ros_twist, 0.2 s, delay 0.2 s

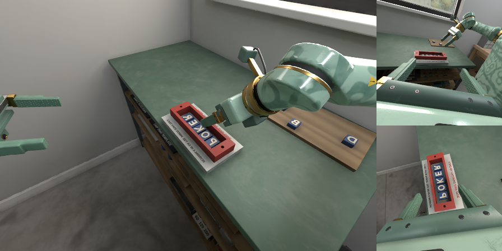R 477 -85 157, 52 35 -78, 56 -83 1, 90. L 399 274 214, 29 -93 -21, -95 -30 -2, 110. Base. Camera 172 -1 432, 70 0 -72, -1 -100 0

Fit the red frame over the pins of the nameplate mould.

right_twist: {linear: {x: 0.000, y: 0.000, z: 0.000}, angular: {x: 0.00, y: 0.00, z: 0.00}}
right_gripper: {position: 0.090}
left_twist: {linear: {x: 0.000, y: 0.000, z: 0.000}, angular: {x: 0.00, y: 0.00, z: 0.00}}
left_gripper: {position: 0.110}
cmd_vel: {linear: {x: 0.000, y: 0.000}, angular: {z: 0.00}}
